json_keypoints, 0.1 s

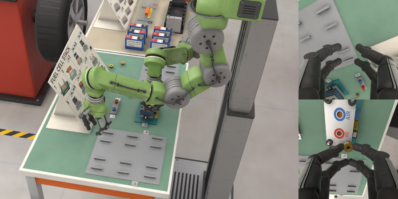R 248 118 94, 0 1 -100, -99 -11 0, 14, tips 18 -14 146, 18 16 146, -18 6 142, -18 -6 143. L 445 295 107, 2 1 -100, 91 -42 2, 28, tips 18 22 147, 18 -22 147, -18 -22 147, -18 22 146. Base. Camera 117 1385 1296, 8 -73 -67, -99 -16 5
{"right": {"points": [247.9, 117.5, 213.8, 264.4, 120.1, 93.8, 230.6, 116.1, 93.9], "thumb": [18.0, -14.4, 146.3], "index": [18.4, 15.7, 145.6], "middle": [-18.4, 5.6, 142.5], "ring": [-18.4, -5.9, 142.5]}, "left": {"points": [441.8, 293.9, 226.9, 466.4, 285.3, 107.4, 422.9, 305.4, 106.6], "thumb": [18.4, 22.0, 146.5], "index": [18.4, -21.9, 146.5], "middle": [-18.4, -22.1, 146.7], "ring": [-18.4, 21.9, 146.4]}, "base": [0.0, 0.0, 0.000]}

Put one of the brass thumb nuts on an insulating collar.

{"right": {"points": [255.5, 116.7, 213.3, 264.8, 114.1, 93.3, 245.6, 120.7, 93.4], "thumb": [18.2, -0.3, 140.3], "index": [18.4, -5.0, 136.7], "middle": [-18.4, -3.3, 138.4], "ring": [-18.4, 3.2, 138.4]}, "left": {"points": [441.5, 293.9, 227.0, 466.2, 285.3, 107.5, 422.7, 305.4, 106.6], "thumb": [18.4, 22.1, 147.2], "index": [18.4, -22.2, 146.6], "middle": [-18.4, -22.2, 146.2], "ring": [-18.4, 22.3, 146.5]}, "base": [-0.1, 0.0, 0.000]}
